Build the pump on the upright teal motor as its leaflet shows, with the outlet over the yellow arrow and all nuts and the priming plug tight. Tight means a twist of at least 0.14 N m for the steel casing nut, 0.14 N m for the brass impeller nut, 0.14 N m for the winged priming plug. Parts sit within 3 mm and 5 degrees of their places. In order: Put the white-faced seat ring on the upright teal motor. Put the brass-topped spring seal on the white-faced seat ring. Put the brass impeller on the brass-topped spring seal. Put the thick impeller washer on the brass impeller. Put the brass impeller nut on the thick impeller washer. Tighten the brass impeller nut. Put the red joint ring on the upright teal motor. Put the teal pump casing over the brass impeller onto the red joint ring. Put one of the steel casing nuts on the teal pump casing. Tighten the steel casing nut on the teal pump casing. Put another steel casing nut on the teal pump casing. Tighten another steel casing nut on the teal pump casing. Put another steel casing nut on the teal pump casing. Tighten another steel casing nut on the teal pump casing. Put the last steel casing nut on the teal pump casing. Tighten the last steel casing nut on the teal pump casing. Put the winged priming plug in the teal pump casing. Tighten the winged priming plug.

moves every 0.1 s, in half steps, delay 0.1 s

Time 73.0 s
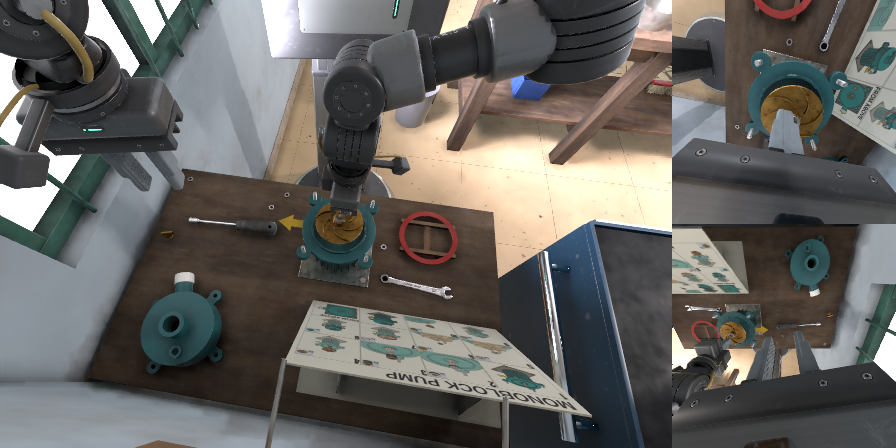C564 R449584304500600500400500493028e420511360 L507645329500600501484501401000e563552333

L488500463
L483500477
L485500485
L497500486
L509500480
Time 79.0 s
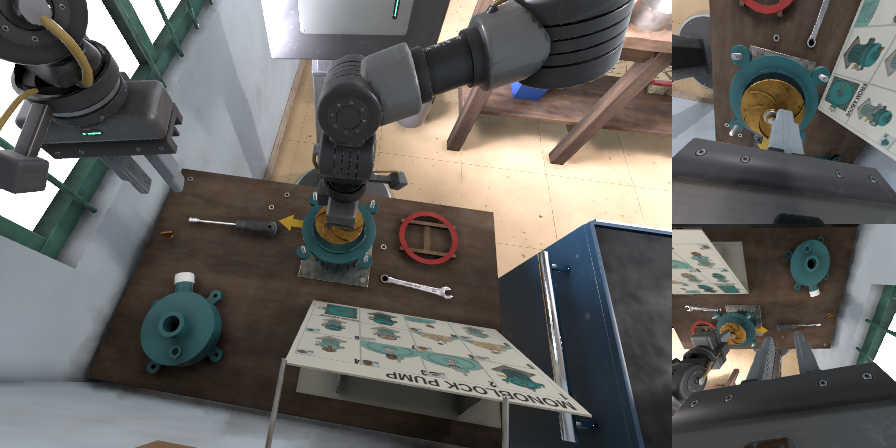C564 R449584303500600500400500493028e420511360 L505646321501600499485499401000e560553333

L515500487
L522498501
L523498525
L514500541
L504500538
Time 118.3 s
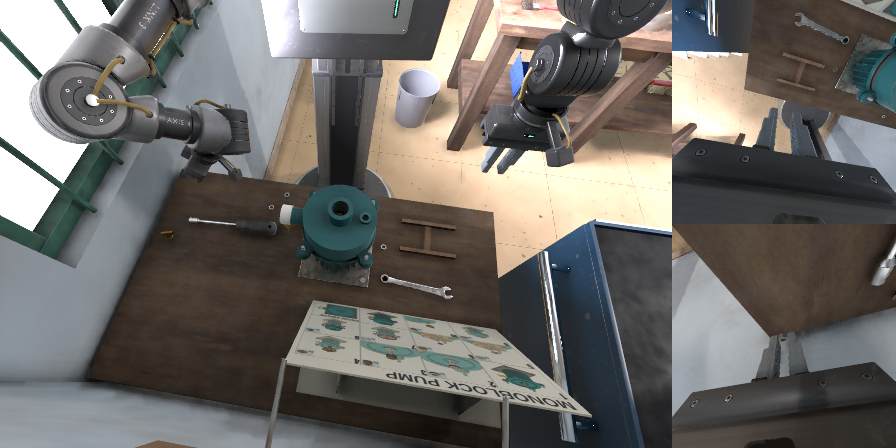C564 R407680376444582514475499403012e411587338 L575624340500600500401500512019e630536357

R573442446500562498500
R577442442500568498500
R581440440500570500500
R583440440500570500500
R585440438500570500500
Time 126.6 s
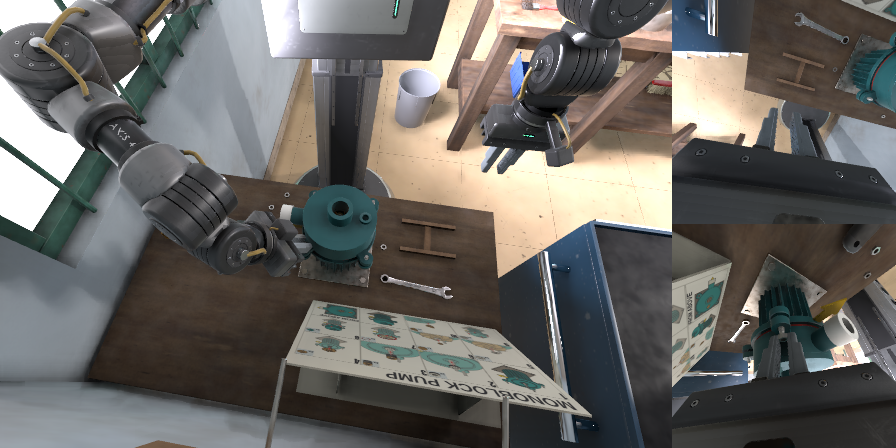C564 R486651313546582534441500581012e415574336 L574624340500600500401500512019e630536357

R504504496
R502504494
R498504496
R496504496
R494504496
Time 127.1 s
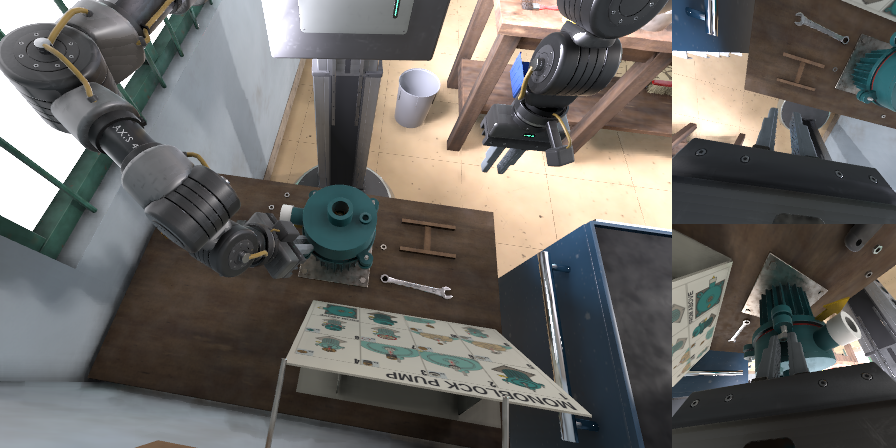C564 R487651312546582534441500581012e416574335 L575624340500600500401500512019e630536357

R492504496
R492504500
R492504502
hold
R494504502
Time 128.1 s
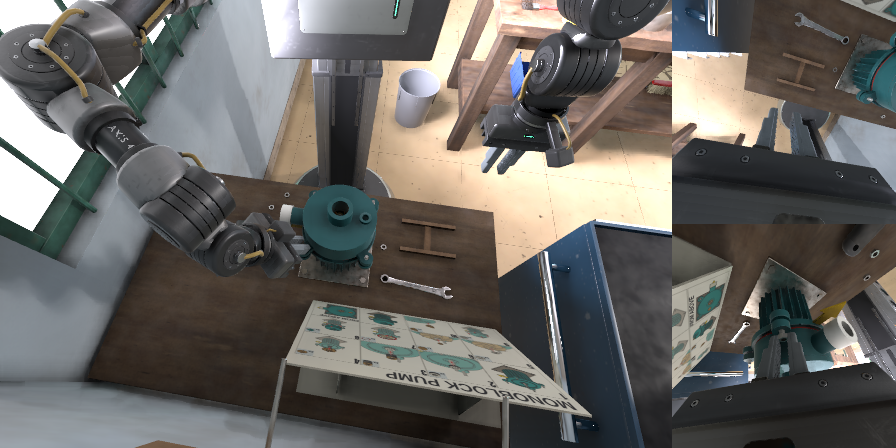C564 R485652312546582534441500581012e414575336 L574624340500600501401500512019e630536357

R500504500498500500500
R500506500
R500504500
R500504500
R500506500498500502500
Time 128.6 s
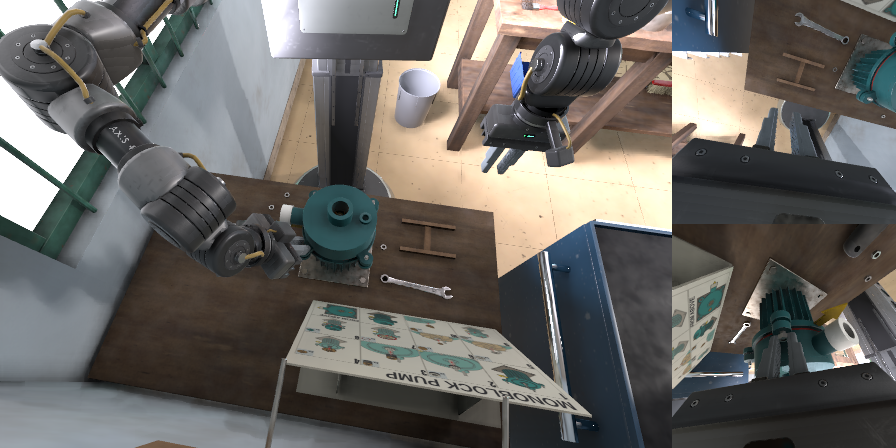C564 R485652312546582533441500581012e415575336 L574624340500600500401500512019e630536357

R500508500
hold
R500506500
R500504500
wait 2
R500504502
R502504500
R500504498
hold
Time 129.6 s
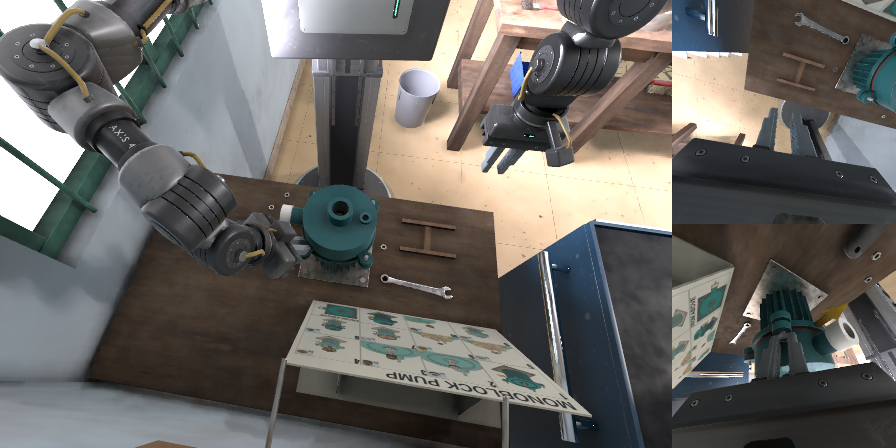C564 R485652312546583533441500581012e414575336 L575624340500600500401500512019e630536357

R498504498
R498504500
hold
R496504500
R496504502
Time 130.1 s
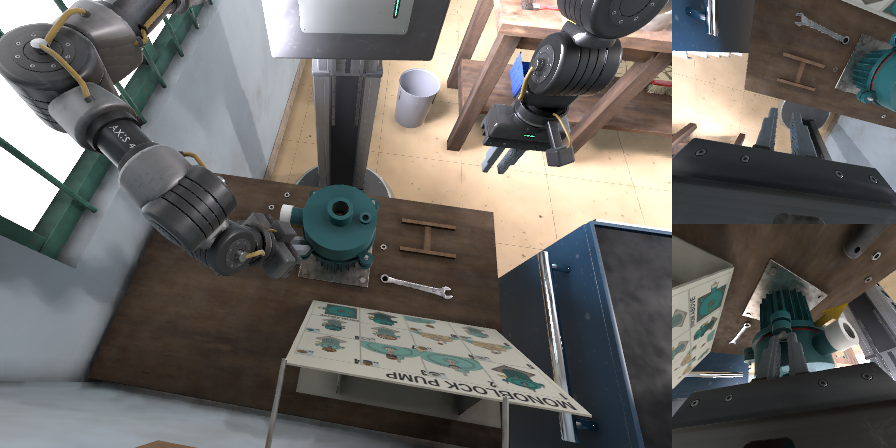C564 R485652312546583533441500581012e415575336 L575624340500600500401500511019e630536357

R498504504
hold
R500504502
R500504504
R502504504
hold
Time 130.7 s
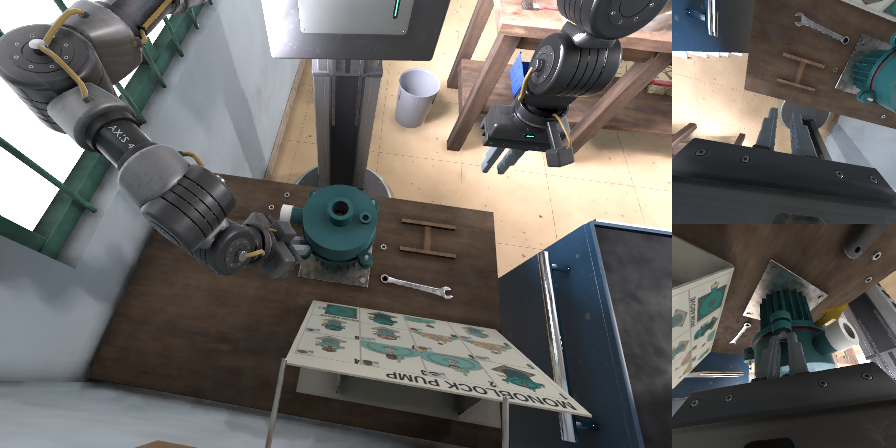C564 R485652312546583532441501581012e414575336 L575624340500600500401500512019e630536357

R504504502
R504504500
hold
R502504500
R502504498
R502504496
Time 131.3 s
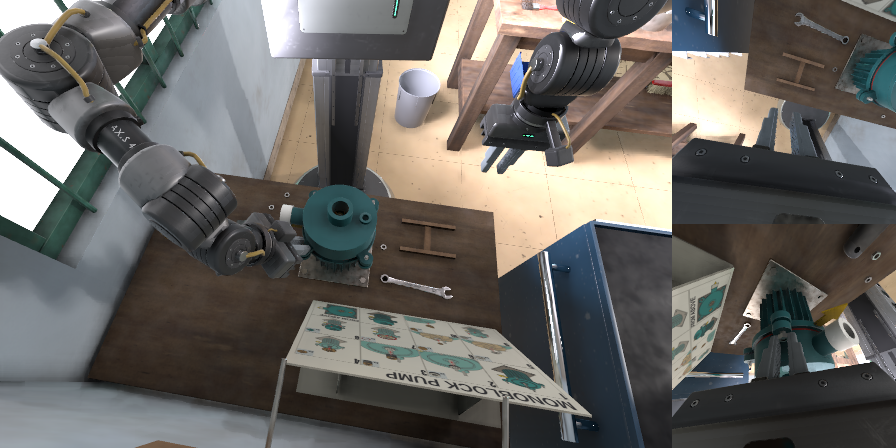C564 R485653312546583533441500581012e415575336 L574624340500600500401500512019e630536357

hold
R500504496
R498504494
R496504494
R496502496
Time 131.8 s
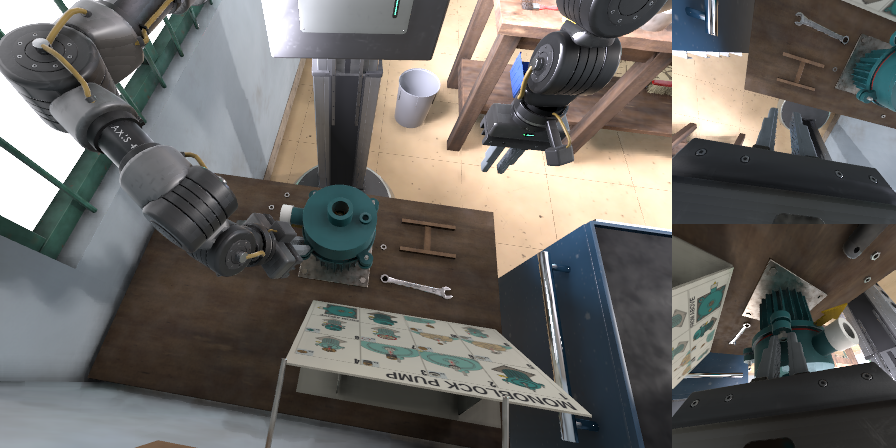C564 R485652312545583533441500581012e415575336 L574624340500600500401500512019e630536357

R500502498500500500500
hold
hold
hold
hold
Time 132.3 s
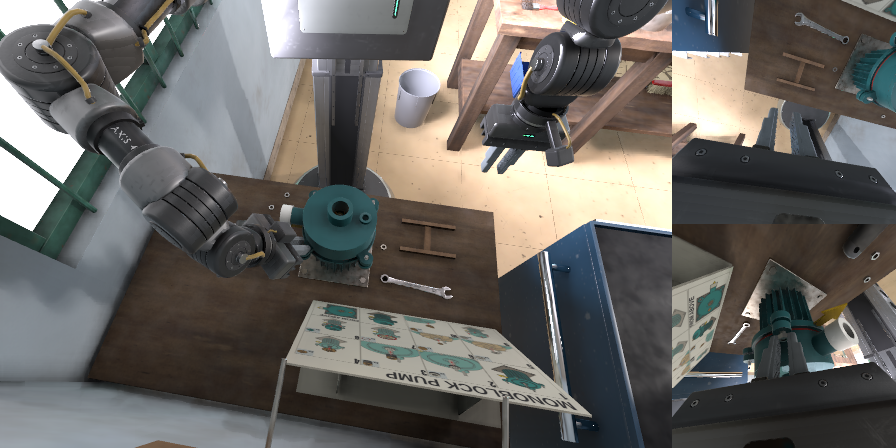C564 R485652312546582534441500581012e415575335 L574624340500600500401500512019e630536357

R500500500
hold
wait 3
R500500500500500500515
R500500500500500500507
hold
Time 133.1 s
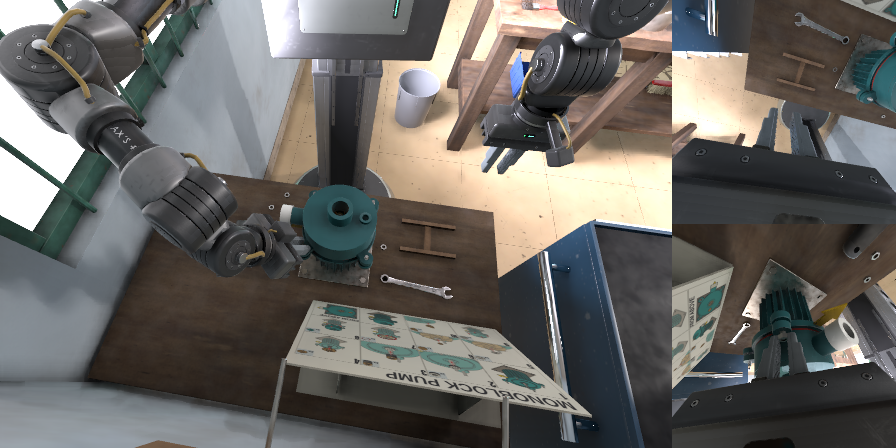C564 R485652312546582534441500581012e415575336 L575624340500600500401500512019e630536357

hold
R494500496498500502500
R483502487496500506500
R477504483485500519500
R477510483470500540500
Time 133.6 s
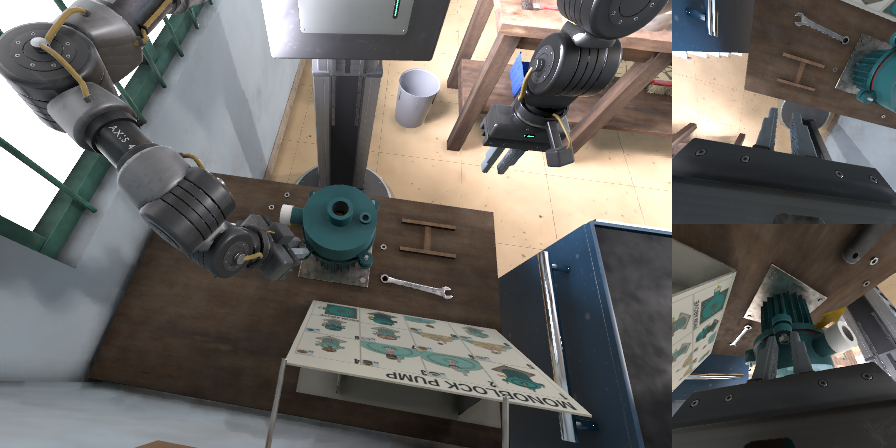C564 R483653311544584532441500581019e415574336 L575624340500600500401500512019e630536357

R483510487459500558500
R485508487453502566500
R493504484461502554500
R501502478474500533500
R507500480489500515500
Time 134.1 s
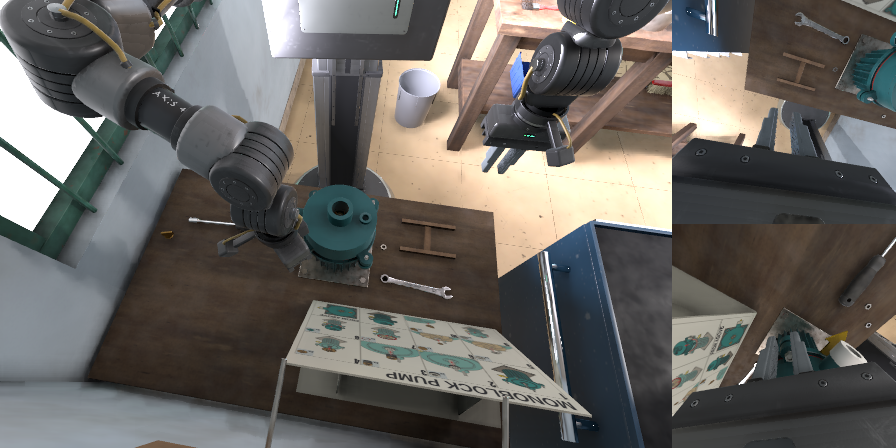C564 R480655307504600503442500581019e426564333 L575624340500600500401499511019e630536357

hold
R500500496
hold
hold
R508500496500500500481
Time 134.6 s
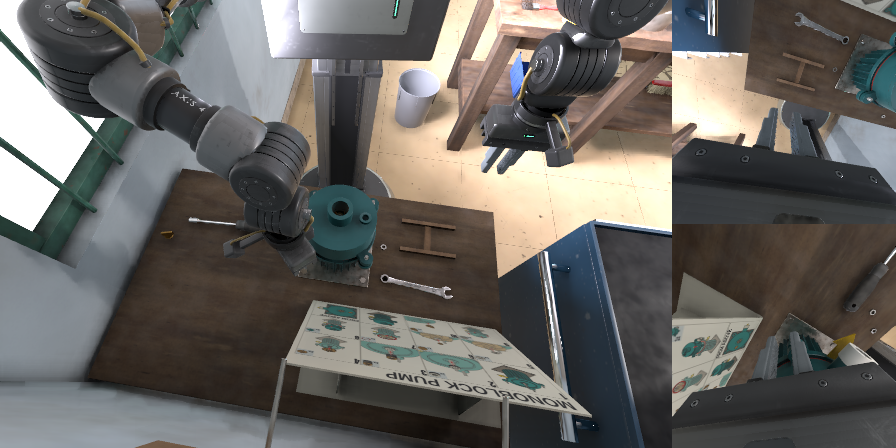C564 R481655305500600500442500581019e432563332 L574624340500600500401500512019e630536357

R514500493
R518500493
R516500501
R513500515
R507500526e500486502
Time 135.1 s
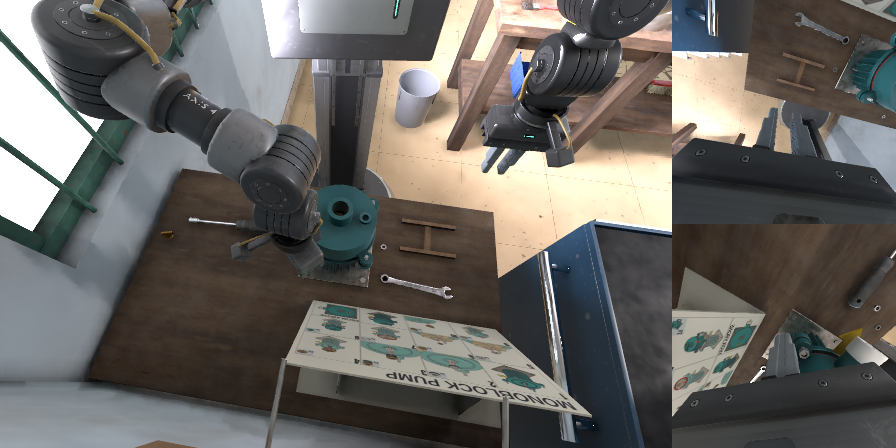C564 R484655304500600500442500581000e435564332 L575624340500600501401500512019e630536357

R499500522e494478504
R491498512e494478504
R485500511e488488503
R483500519
R481500525
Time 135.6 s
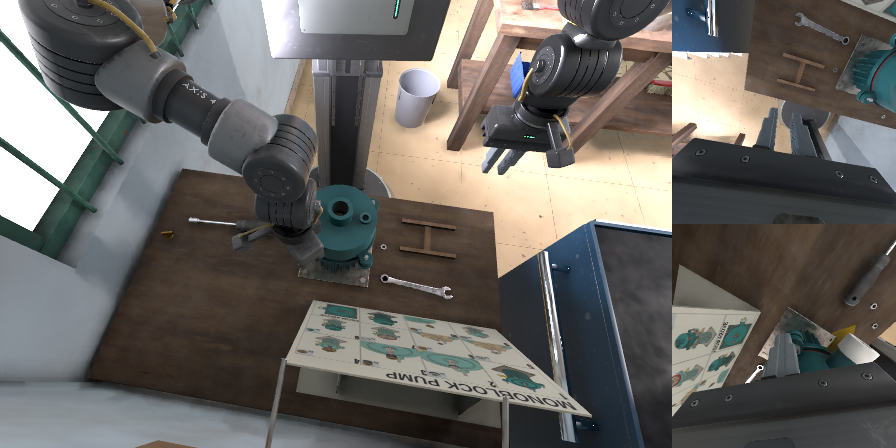C564 R483655308500600499442500581000e434560332 L575625339500600501401499511019e630536357

R485498527
R493498526
R497500516
R489500511
R480500505
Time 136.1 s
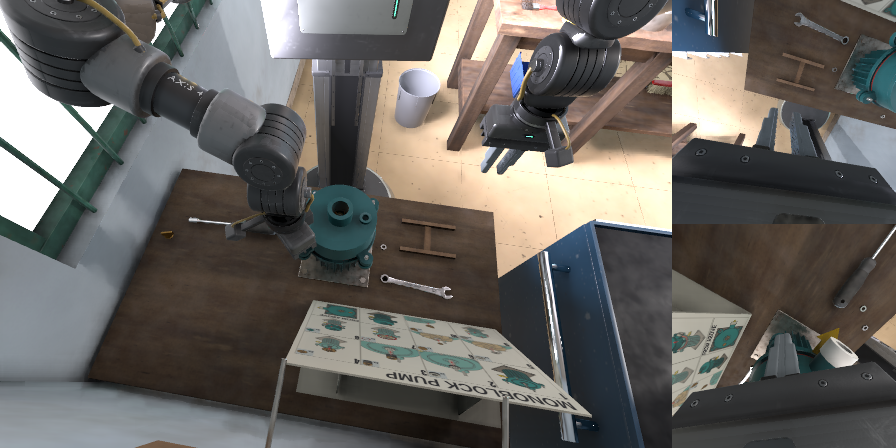C564 R480655312500600499442500581000e430560333 L574624340500600501401500512019e630536357

R487500485
R508500462
R531500452
R542500460
R535500488
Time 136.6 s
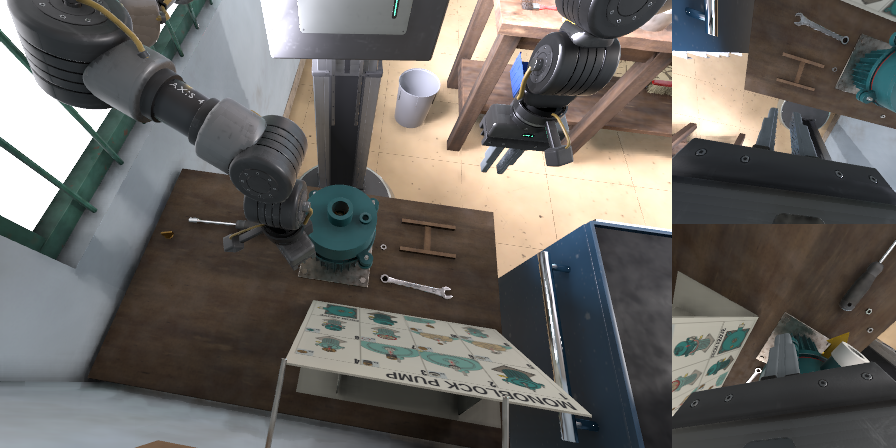C564 R481655306500600500442500581000e431560333 L574624340500600500401500512019e630536357

R517498515
R499498520
R487498511
R483500511
R483500519
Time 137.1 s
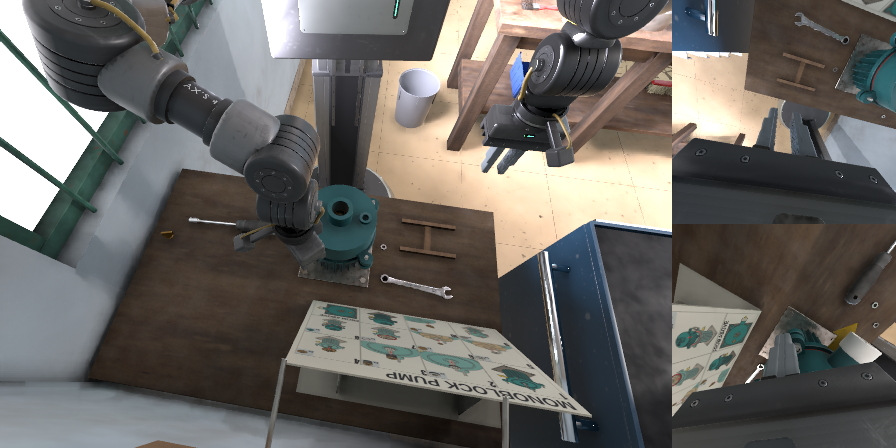C564 R484655307500600499442500581000e434561332 L575624340500600501401500511019e630536357

R485500523
R485500525
R493500526
R497498518
R489498513
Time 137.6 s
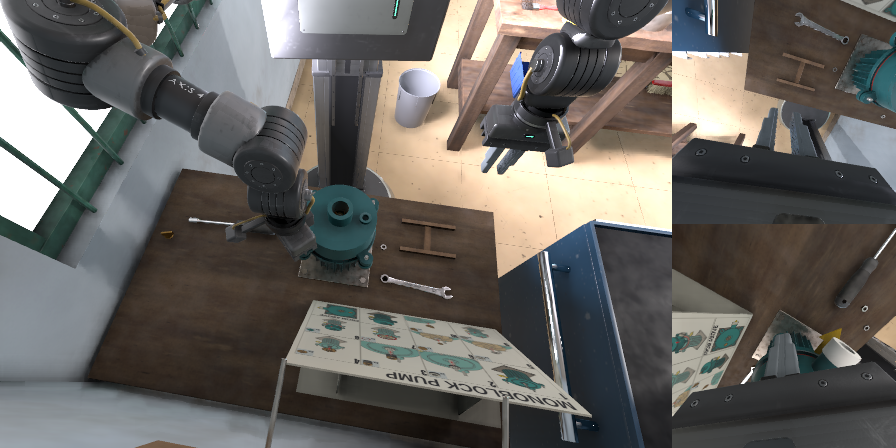C564 R480655312499600499442500581000e430561333 L574624340500600501401500512019e630536357

R480498503
R487498483
R508500462e526498495
R530502454e546496492
R542500460
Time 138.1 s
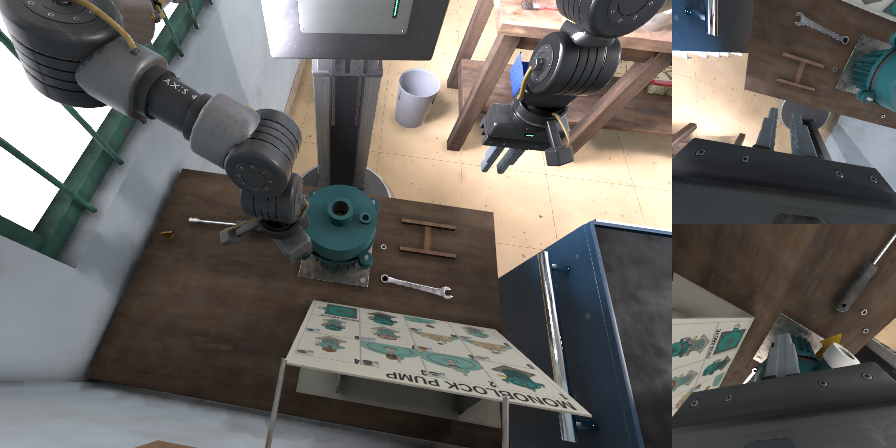C564 R479655309500600500442500581000e429561333 L574624340500600500401500511019e630536357

R535500488
R517498515
R497500520
R487498511
R483500511
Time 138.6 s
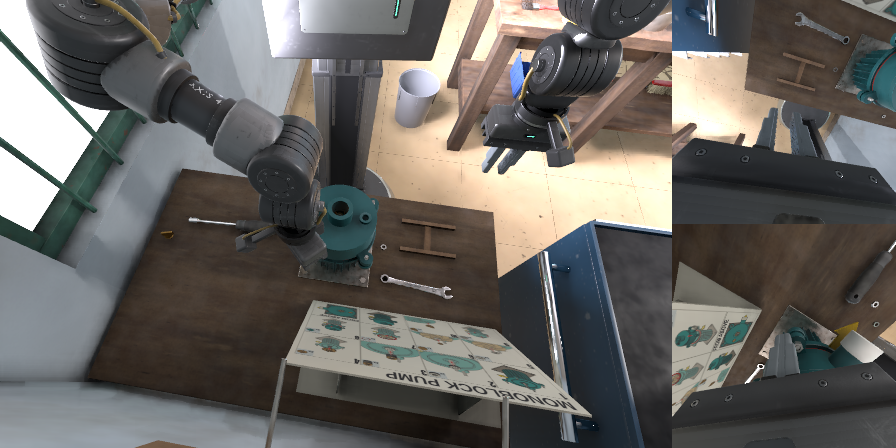C564 R485655307500600499442501581000e435560332 L575624340500600501401500511019e630536357

R483500519
R483500525
R483500527
R491498524
R497500518
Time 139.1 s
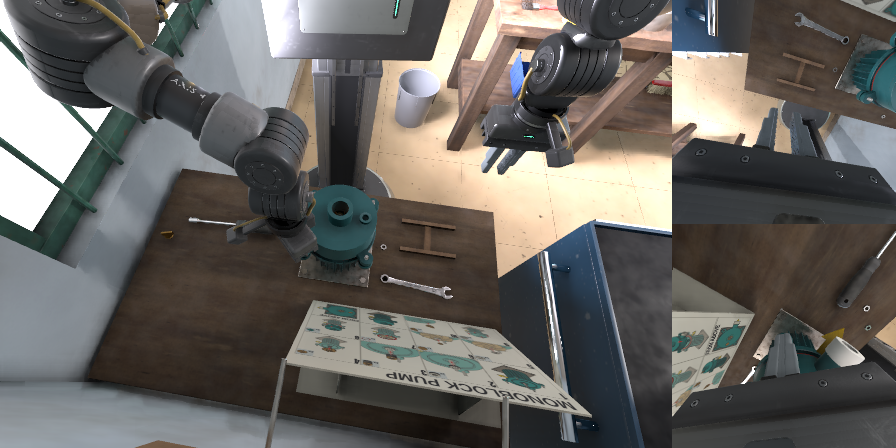C564 R481655311500600499442501581000e430560333 L574624340500600501401500512019e630536357

R489500511
R480500509
R478498505
hold
R496500500
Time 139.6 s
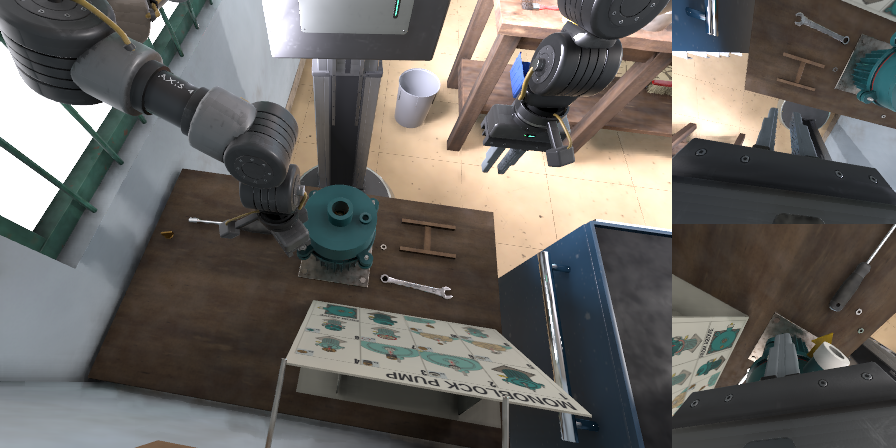C564 R477655313500600500442500581000e426560334 L575624340500600500401500511019e630536357

hold
hold
hold
R509500480
R520500461
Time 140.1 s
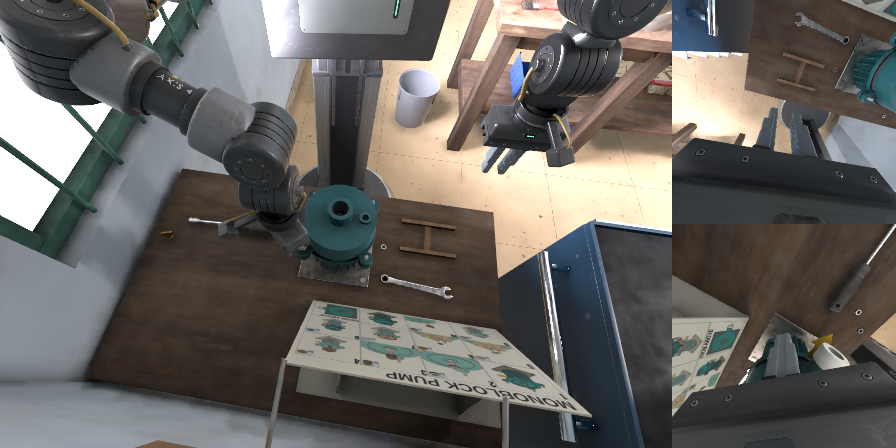C564 R477655313500600500442500581000e426560334 L575624340500600500401500512019e630536357

R535500450
R542500460
R533500488
R515498515
R499498520
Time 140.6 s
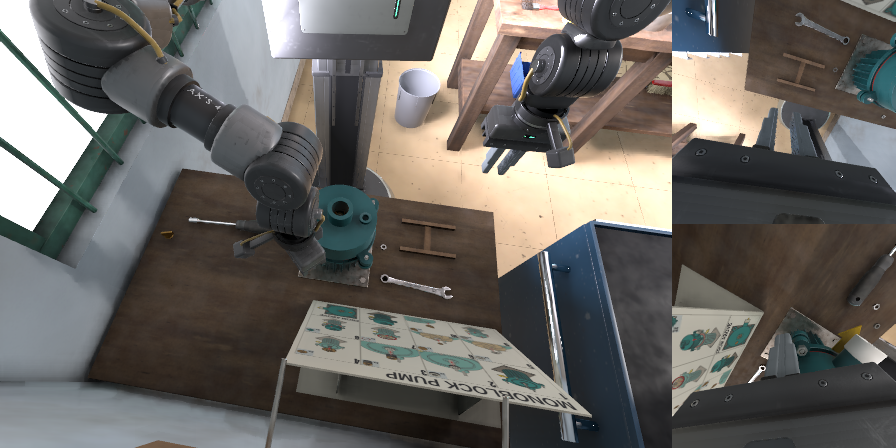C564 R485655306499600500442499581000e436561332 L575625339500600501401499512019e630536357

R489498511
R486500509
R483500519
R483498525
R485498527
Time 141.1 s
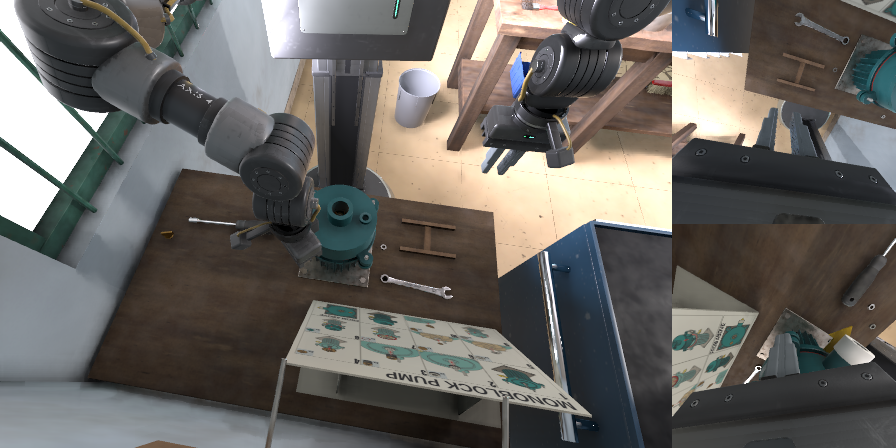C564 R482655309500600499442501581000e432561332 L575625339500600501401499512019e630536357

R493498524
R497498516
R489498511
R480498505
R487498483e496494502
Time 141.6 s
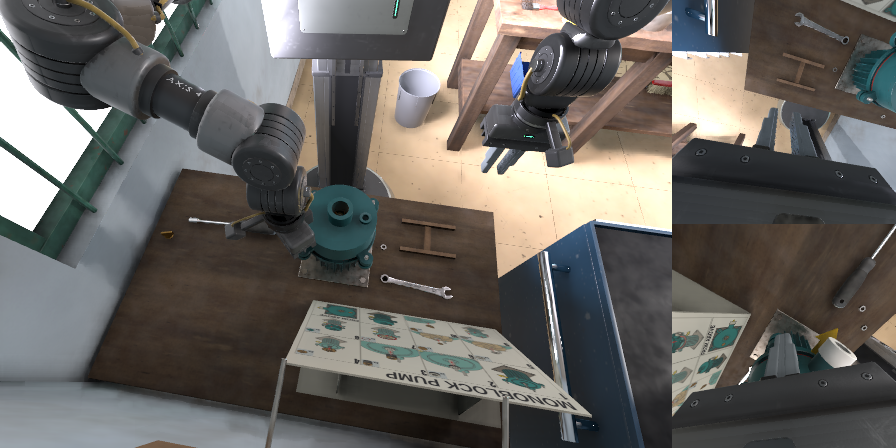C564 R480655313500600500442500581000e429561333 L575624340500600501401499512019e630536357

R506500462e522494497
R530500454
R542502460
R535500488
R517500513
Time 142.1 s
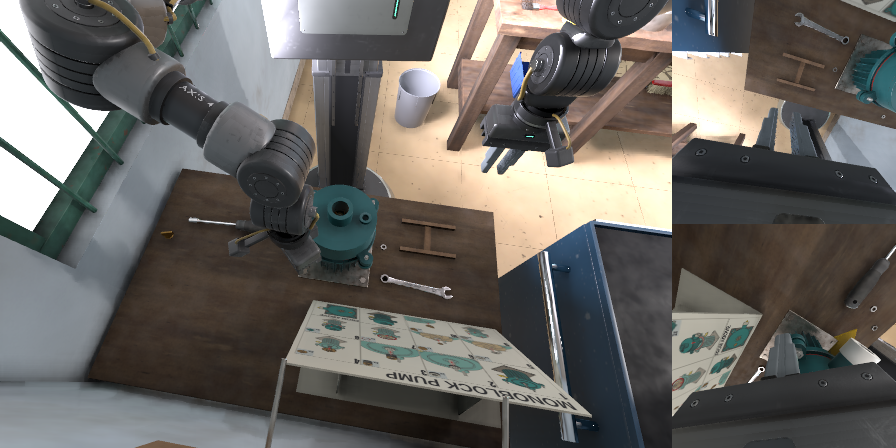C564 R484655305500600500442500581000e434560332 L575625340500600500401500512019e630536357

R499498520
R487500511
R483500511
R483500519
R483500525
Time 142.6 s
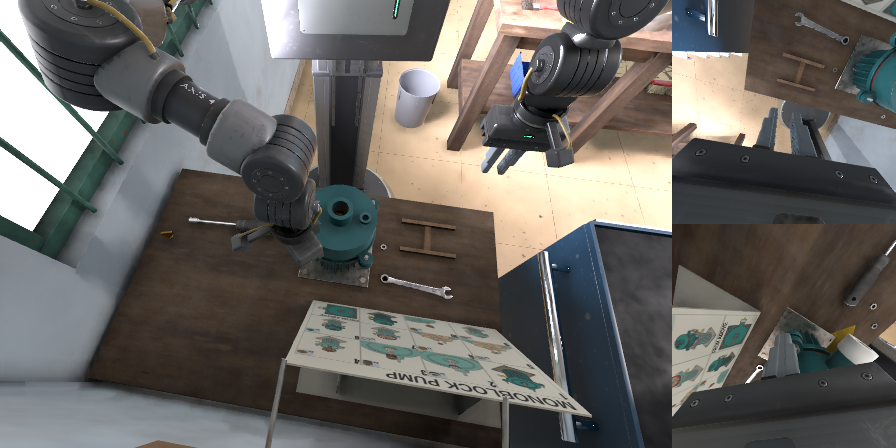C564 R483655308500600499442500581000e434561332 L575625339500600501401500511019e630536357

R485500527
R493500524
R497498518
R489498511
R480498505
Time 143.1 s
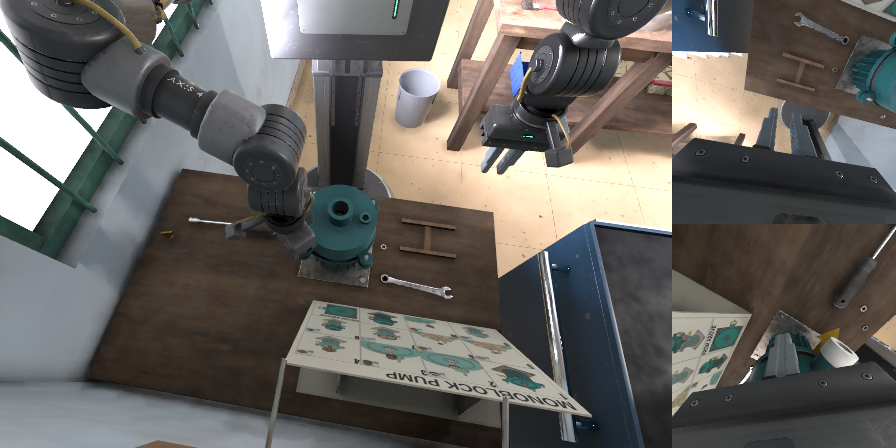C564 R480655312500600499442500581000e430560333 L574624340500600501401500512019e630536357

R487498483
R506500464
R522502461
R527502475
R522500493
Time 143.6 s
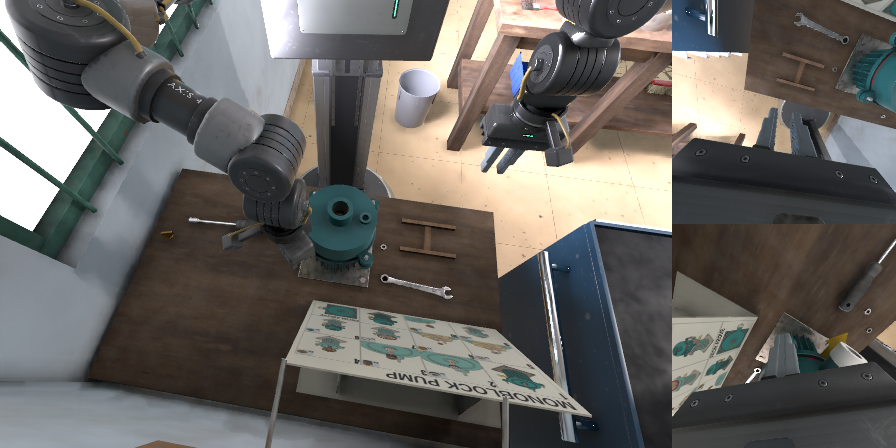C564 R481655307500600500442500581000e430561333 L574624340500600500401500512019e630536357

R514498509
R501498516
R493500518
R489500521
R487500523
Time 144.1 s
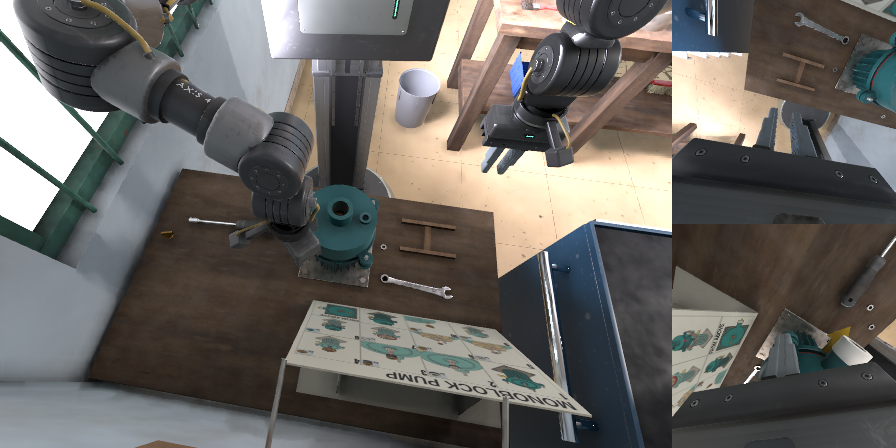C564 R482655309500600499442500581000e432561333 L574624340500600501401500512019e630536357

R493498524
R499498520
hold
hold
hold
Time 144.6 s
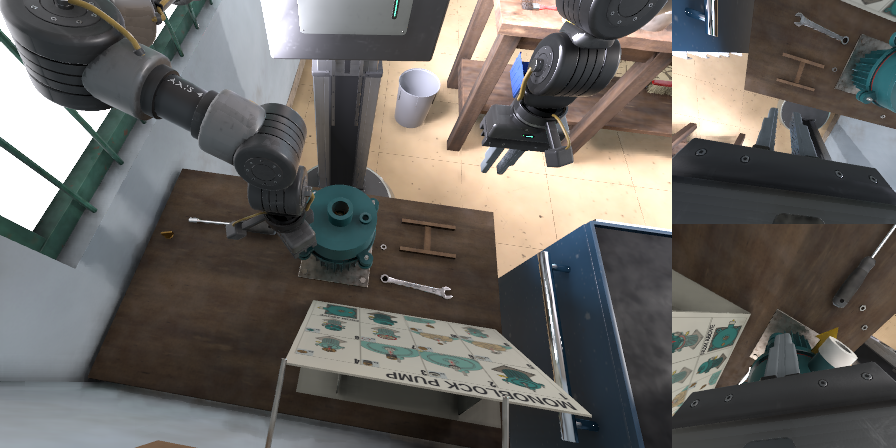C564 R480655313499600500442500581000e429561333 L574624340500600501401500512019e630536357

hold
hold
R492498502
R482498501
R485498485
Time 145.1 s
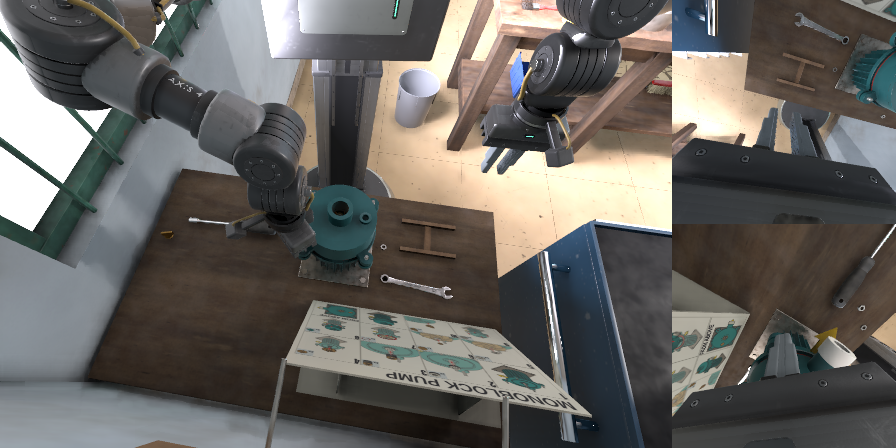C564 R480655313500600500442500581000e429561333 L575624340500600501401500512019e630536357

R502498468e512492499
R518500461
R528500469
R525502489
R518500505
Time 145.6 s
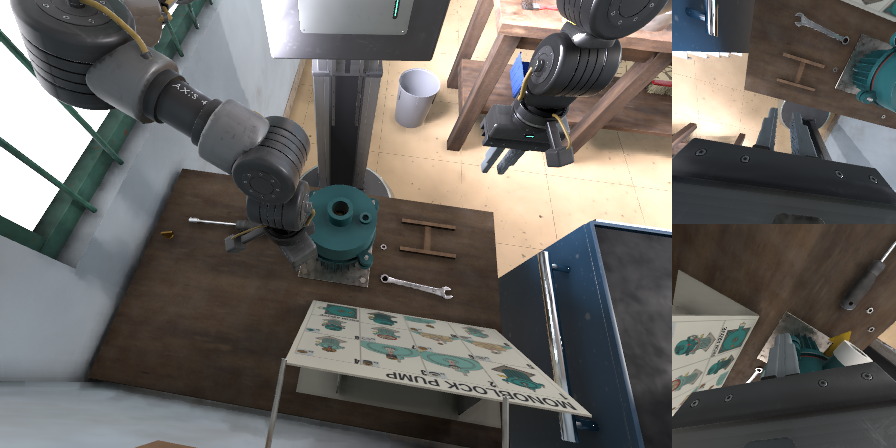C564 R482655307500600500441500581000e432561333 L575625340500600501401500511019e630536357

R503498516
R493498520
R485498521
R487500525
R493498524
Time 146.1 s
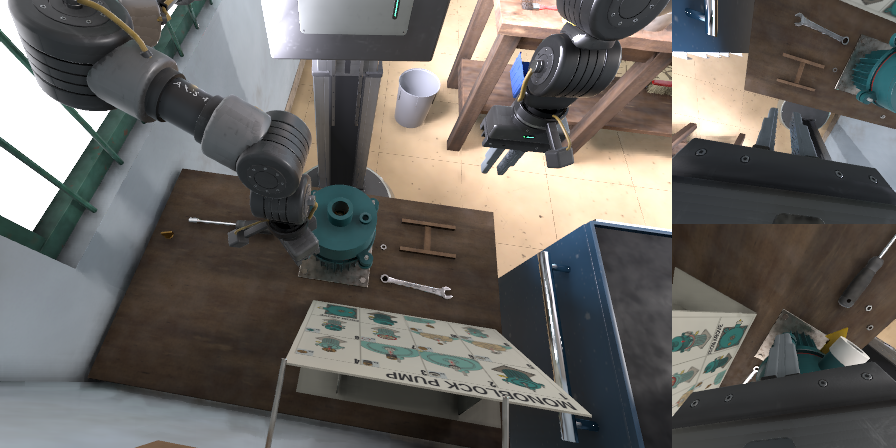C564 R481655310500600500442500581000e431561333 L574625339500600501401500512019e630536357

R499500520
hold
R506498508
hold
hold
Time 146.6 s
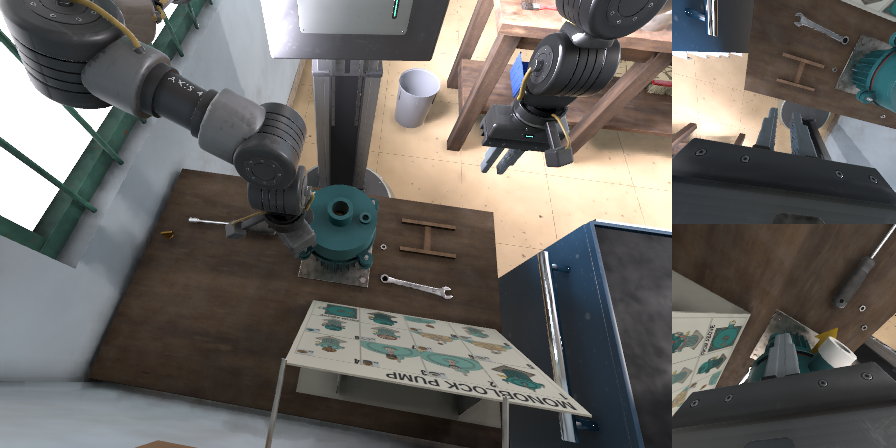C564 R480655313499600500442500581000e429560333 L574624340500600501401500512019e630536357

hold
hold
R492498502
R482498499
R487498483
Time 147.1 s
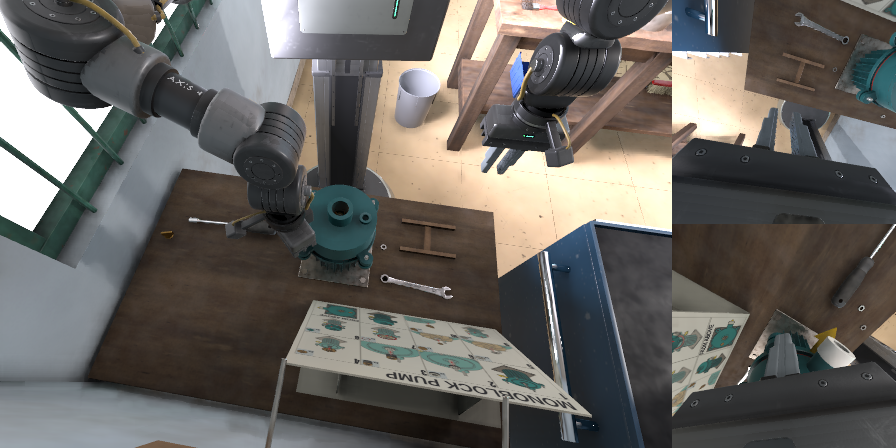C564 R480655313499600500442500581000e429560333 L575624340500600501401500512019e630536357

R502500466
R518502463
R526502471
R525500489
R518498505
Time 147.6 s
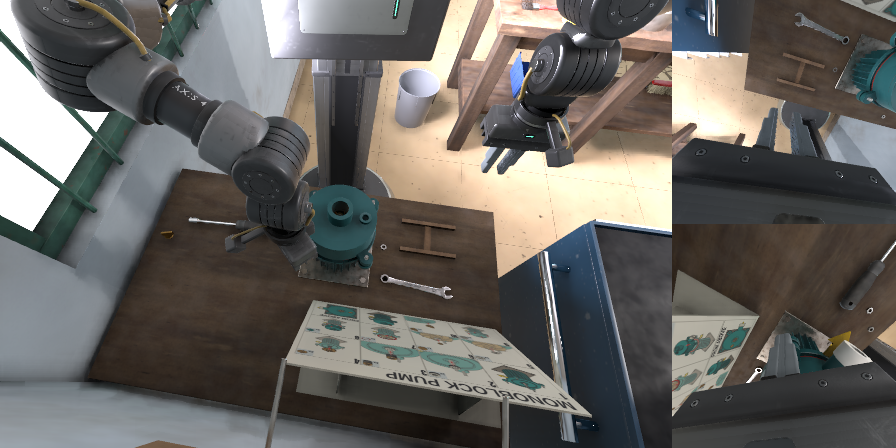C564 R482655307500600500442500581000e432561333 L575625340500600501401500511019e630536357

R503498516
R493498518
R487500521
R487500523
R493500522
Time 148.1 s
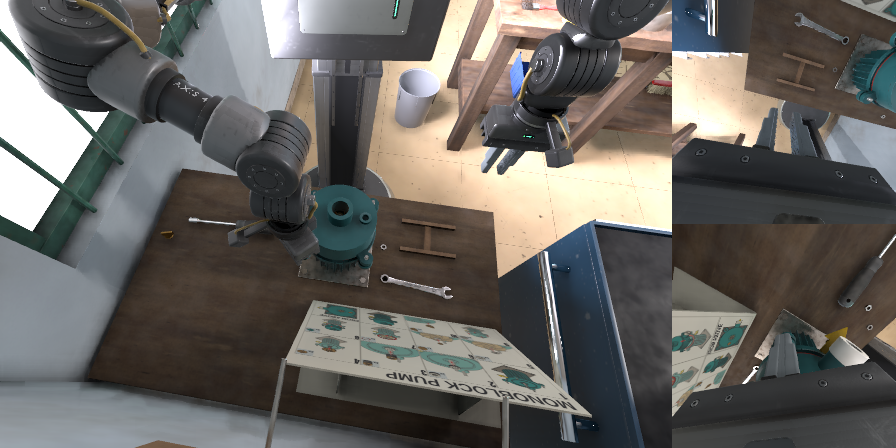C564 R481655310500600500442500581000e431561333 L574624339500600501401500512019e630536357

R499498520
hold
hold
hold
hold
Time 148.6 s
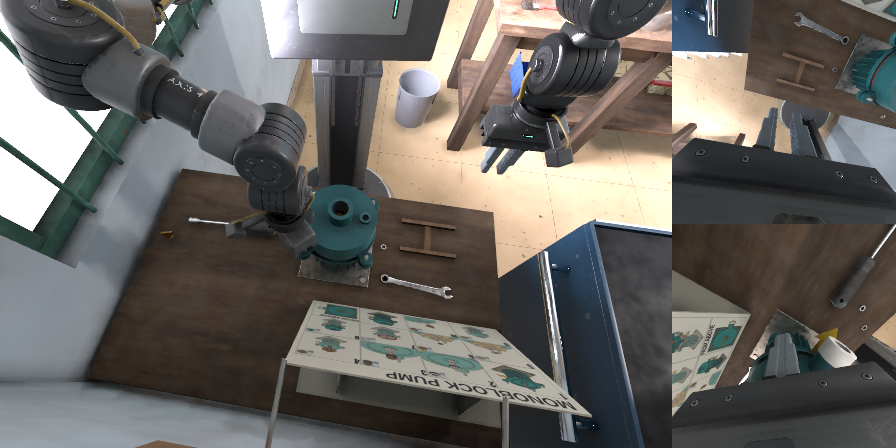C564 R480655313499600500442500581000e429561333 L574624340500600501401500512019e630536357

hold
hold
R492498502
R482498501
R487498485
